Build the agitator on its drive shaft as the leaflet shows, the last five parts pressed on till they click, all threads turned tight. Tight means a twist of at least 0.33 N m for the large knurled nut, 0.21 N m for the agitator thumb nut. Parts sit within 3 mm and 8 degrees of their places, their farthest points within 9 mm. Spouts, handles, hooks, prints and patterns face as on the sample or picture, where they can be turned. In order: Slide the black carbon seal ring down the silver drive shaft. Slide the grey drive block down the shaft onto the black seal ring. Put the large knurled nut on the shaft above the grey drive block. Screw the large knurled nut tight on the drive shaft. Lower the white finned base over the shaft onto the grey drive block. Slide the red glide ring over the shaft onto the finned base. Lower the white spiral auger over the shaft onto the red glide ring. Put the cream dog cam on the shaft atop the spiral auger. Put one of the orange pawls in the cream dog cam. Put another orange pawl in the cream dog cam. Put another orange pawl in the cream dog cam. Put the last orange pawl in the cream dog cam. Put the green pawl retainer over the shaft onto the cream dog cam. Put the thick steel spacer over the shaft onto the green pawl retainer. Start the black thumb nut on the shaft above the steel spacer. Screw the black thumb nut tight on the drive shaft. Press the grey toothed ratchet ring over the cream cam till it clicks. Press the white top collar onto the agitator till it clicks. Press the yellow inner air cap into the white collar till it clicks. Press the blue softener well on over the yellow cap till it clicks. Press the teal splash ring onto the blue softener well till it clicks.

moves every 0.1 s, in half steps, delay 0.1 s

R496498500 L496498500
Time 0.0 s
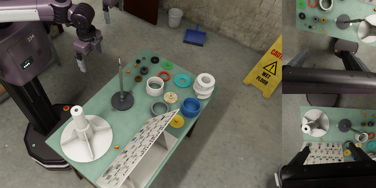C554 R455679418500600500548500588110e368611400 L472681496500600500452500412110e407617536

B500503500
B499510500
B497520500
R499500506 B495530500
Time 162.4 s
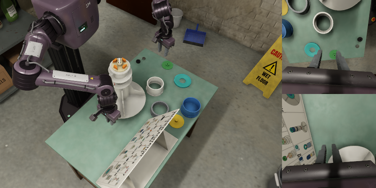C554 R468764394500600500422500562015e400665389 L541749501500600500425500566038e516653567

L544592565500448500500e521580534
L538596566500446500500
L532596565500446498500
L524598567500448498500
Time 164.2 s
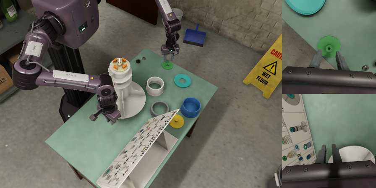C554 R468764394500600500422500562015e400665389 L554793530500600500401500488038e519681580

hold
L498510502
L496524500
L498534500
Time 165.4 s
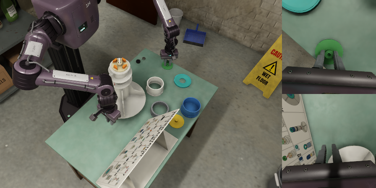C554 R468764394500600500422500562015e400665389 L553803530500600500401500488023e519686577

L500496502
L500486502
L498470500500504500500
L498444500500518500500
L498420500500532500500
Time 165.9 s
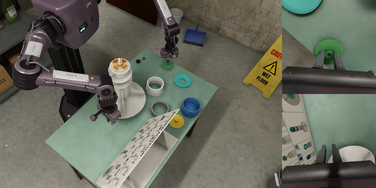C554 R468764394500600500422500562015e400665389 L553797530501600500400501494023e519683580

L494398499500544502500
L490386495500554502500
L489380491500558500500
L487378489502556500500
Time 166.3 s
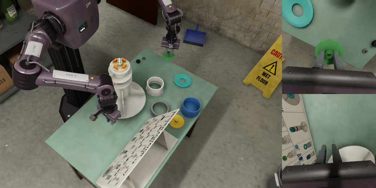C554 R468764394500600500422500562015e400665389 L552772529500600499405501532023e516671586

L481380484502556500500e488440503
L476382480500558500500
L470384473500558502500
L465386466502556502500e486432477
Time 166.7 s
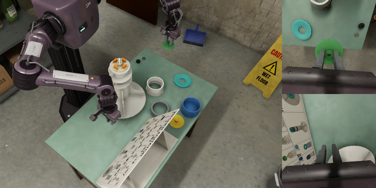C554 R468764394500600500422500562015e400665389 L547746524500600500428500570023e513658588

L460392458500556500500e479418466
L452396451500558500500e473420463
L445406446500558500500e470422455
L440414440500556500500e471428451
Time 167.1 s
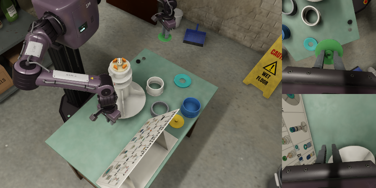C554 R468764394500600500422500562015e400665389 L537723513500600500466500594023e507640581

L432424433500556502500e465432444
L427434429500556502500e464440440
L425446424500556500500e470454439
L421456420500558500500e476466437
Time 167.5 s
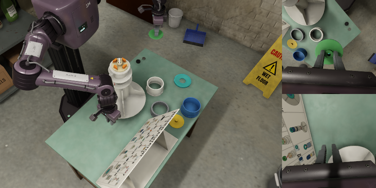C554 R468764394500600500422500562015e400665389 L521709497500600500509500600023e499627569

L418466418500558502500e478474434
L418474416498556502500e477478429
L416482415498556500500
L416490415498556500500
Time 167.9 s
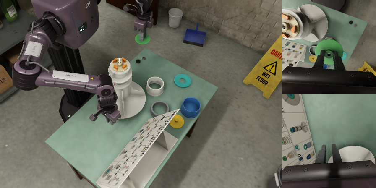C554 R468764394500600500422500562015e400665389 L503703478501600500551499586023e493621554

L416496415500556502500
L418500418500556502500
L427504429498548500500
L439504442498540500500
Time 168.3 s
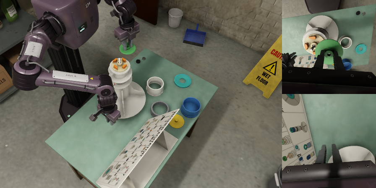C554 R468765394500600500422500562015e400665389 L485703460500600501581499558023e485620537

L459504462498528502500
L476502480498516502500
L489500493
hold
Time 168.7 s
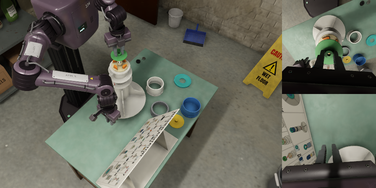C554 R468764394500600500422500562015e400665389 L478703453500600500589500545023e482621532

L500500504500500500500
hold
hold
L500506504
L502512504500500498500
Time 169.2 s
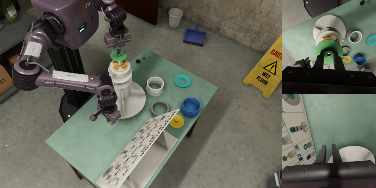C554 R468764394500600500422500562015e400665389 L478704453500600500589500545023e482621531

L502518504
L500520504
L500516502
L500512502
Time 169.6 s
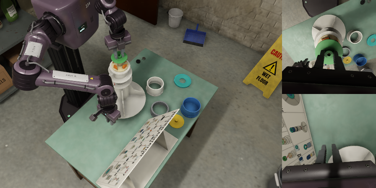C554 R468764394500600500422500562015e400665389 L479708453500600500589500545023e483622530

L498506504
hold
hold
hold
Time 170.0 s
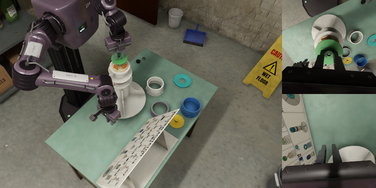C554 R468764394500600500422500562015e400665389 L479709453500600500589500545023e484623530

hold
hold
L502500504
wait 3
L497504506
L497510506
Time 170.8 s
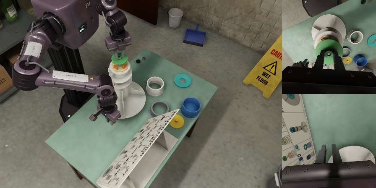C554 R468764394500600500422500562015e400665389 L479710454500600500589500545023e484623530

L500514504
L500518504
L500518504
L500518504
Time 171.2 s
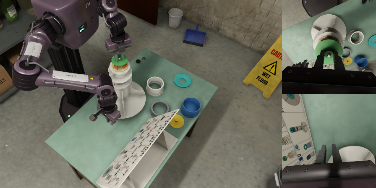C554 R468764394500600500422500562015e400665389 L479713454500600500589500545023e486625529

L500516504
L500512504
L500506504
hold
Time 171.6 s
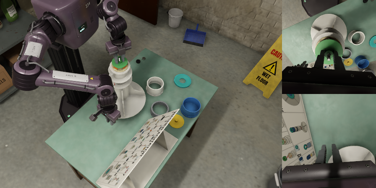C554 R468764394500600500422500562015e400665389 L479716454500600500589500545023e487626529

hold
L500502504500500500511
hold
hold
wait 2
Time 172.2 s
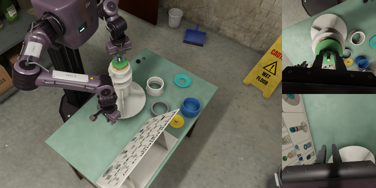C554 R468764394500600500422500562015e400665389 L479716454500600500589500545034e487626529

hold
L500494504
L500482504
L499462506
L499446510500498500500
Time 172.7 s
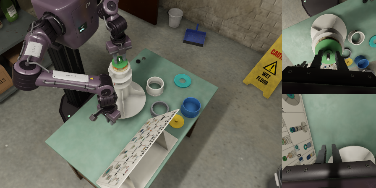C554 R468765394500600500422500562015e400665389 L479714454500600500589500545034e486624530

L506450525500492500505
L515470550500486500500
L525494575500480500500
L533514596500474500500
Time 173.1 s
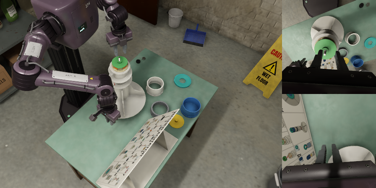C554 R468764394500600500422500562015e400665389 L482705461500600500585500552039e488621540

L536530606500470500500
L536540606500468500500e540520584
L533550600500468500500e534524580
L531558595500468500500e533532576
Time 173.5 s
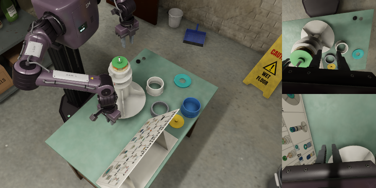C554 R468764394500600500422500562015e400665389 L490713484500600500571500571039e498626560

L531566593500468500500
L529572591502468500500
L528576587502468500500
L526580583500470498500
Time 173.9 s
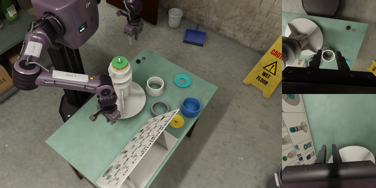C554 R468764394500600500422500562015e400665389 L497729503500600500551500586039e505636576

L527584577500470498500
L525586575500468500500e521570554
L523588571500468500500e520588558
L523592569500468498500e513590557
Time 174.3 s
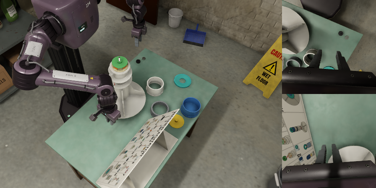C554 R468764394500600500422500562015e400665389 L503748520500600500529500596039e509652590

L522594566500468498500e503594557
L520598562500468500500e494594558
L518600558500470500500e487588549
L519600554500470498500e484574539
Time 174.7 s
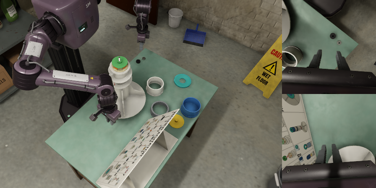C554 R468764394500600500422500562015e400665389 L508770534499600500504500600039e508672603

L515594548500470498500e485558527
L510586539500474498500e489544515
L507566527500480500500e495532506
L505540515500488500500
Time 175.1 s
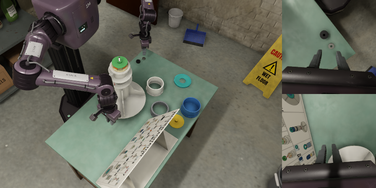C554 R468764394500600500422500562015e400665389 L512790544500600500484500599039e505683607

L501522506500494500500
hold
hold
L498498502498500498500
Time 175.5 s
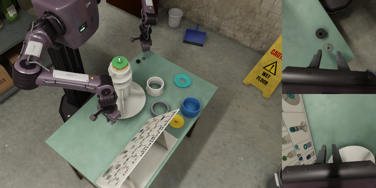C554 R468764394500600500422500562015e400665389 L513795545500600500479499598039e506684607

L498498502
L498498500500500500500
hold
hold
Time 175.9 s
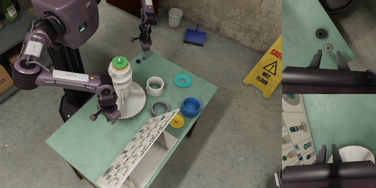C554 R468764394500600500422500562015e400665389 L512794545500600500479500598039e505684607

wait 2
L498498500
L498498498
hold
L498500500
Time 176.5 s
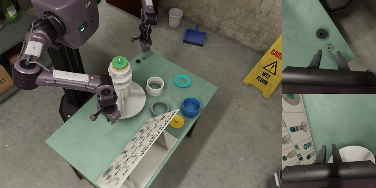C554 R468764394500600500422500562015e400665389 L512794545500600500479500598039e506684607

hold
L498502502
L498510502
L498522502
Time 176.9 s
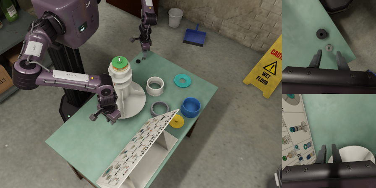C554 R468764394500600500422500562015e400665389 L512795545500600500479500598039e506684606

L498534500
L498538500
L498532502
L498520502500500500478e500520496
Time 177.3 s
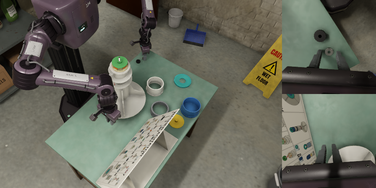C554 R468764394500600500422500562015e400665389 L512803545500600500479500598039e508687603

L498508502e498514502
Le500504500
hold
hold
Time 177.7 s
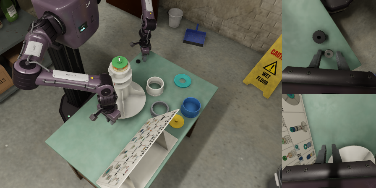C554 R468764394500600500422500562015e400665389 L512804545500600500479500598028e507689604

hold
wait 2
L498498500500500500493
L498486498500500500504
L497474494500504500500
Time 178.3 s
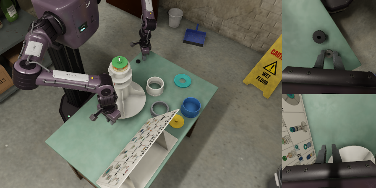C554 R468764394500600500422500562015e400665389 L512804545500600500479500598022e507688604

L490462477500514500500
L482450456500526500500
L476436437500538500500
L473424427500548500500e535474445
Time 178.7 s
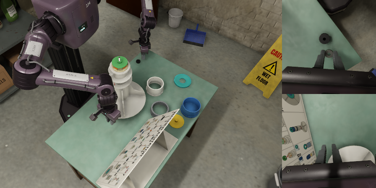C554 R468764394500600500422500562015e400665389 L510794538500600500494500600022e510686600

L471414423500550500500e537466433
L471410427500550500500e535462433
L471410429500552500500
L473408431500552500500e522436422
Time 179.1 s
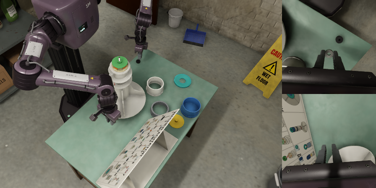C554 R468764394500600500422500562015e400665389 L504775521500600500532500595022e517677586

L472408433500550500500e512408417
L474406433500550500500e498394421
L474406433500552502500e489410431
L474406433500552502500e478414438
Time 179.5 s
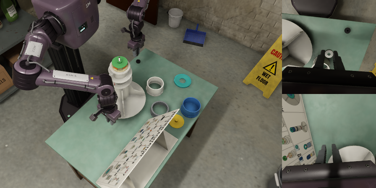C554 R468764394500600500422500562015e400665389 L498755506501600500566499575022e517656569

L474406433500550500500e472420441
L474406433500550500500e471436445
L475408431500552502500e461432448
L475410431500552502500e451428447
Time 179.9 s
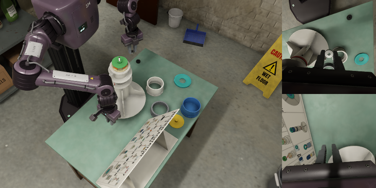C554 R468764394500600500422500562015e400665389 L492734490500600500590500543022e509639557

L473412427500550500500e451442445
L471416425498550500500e451454441
L470424421500550500500e446460434
L470432417500550500500e440466430
